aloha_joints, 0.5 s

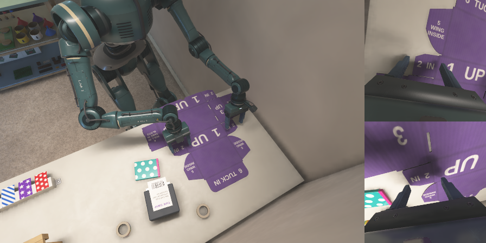R joints 41 29 -57 92 30 -82 72, 529 -163 36, 37 -6 -93, 37 92 10, 78. L joints 46 1 -19 51 23 -74 -8, 643 112 38, 31 -24 -92, -37 -92 11, 78. Torso joints 390. Base. Camera 736 -440 915, -29 38 -88, 74 67 4
[0.796, 0.018, -0.323, 0.897, 0.406, -1.293, -0.138, 0.71, 0.715, 0.512, -0.997, 1.604, 0.527, -1.427, 1.264, 0.71, 0.390, 0.000, 0.000, 0.000]

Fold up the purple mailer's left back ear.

[0.776, 0.020, -0.325, 0.901, 0.403, -1.275, -0.140, 0.71, 0.716, 0.493, -1.028, 1.578, 0.490, -1.456, 1.265, 0.71, 0.390, 0.000, 0.000, 0.000]
